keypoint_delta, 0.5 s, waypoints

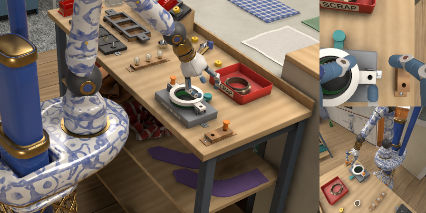R 202 967 1506, 48 86 17, 18 9 -98, 55, tips 0 -36 146, 31 17 147, -30 18 146. Base. Camera 1099, 3 57 82, 100 -5 0

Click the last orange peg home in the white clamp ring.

R591499446454531471412524460t500500500i500500500m500500500 B500500500
